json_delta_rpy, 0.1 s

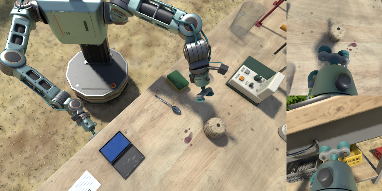R 738 164 52, 77 62 -12, 63 -78 1, 0. L 632 605 277, 56 36 -75, 54 -84 0, 40. Camera 910 326 848, -44 6 -89, 3 100 6

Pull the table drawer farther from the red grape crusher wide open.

{"right": {"position": {"x": 8.6, "y": 9.4, "z": 0.5}, "rotation": {"roll": 0.2, "pitch": -0.3, "yaw": 0.1}}}
